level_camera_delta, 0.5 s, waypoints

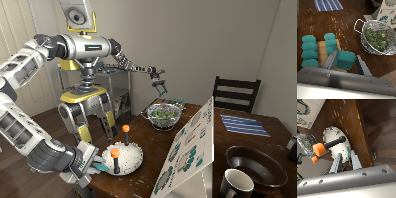R -176 414 380, 35 76 55, -41 65 -64, 27. L 121 340 1015, 45 70 -55, -76 -2 -65, 57. Base. Camera 484, 0 37 93, 100 -1 0

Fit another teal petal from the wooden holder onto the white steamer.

R493478488500500500501 L491494475499511501495 B500500500
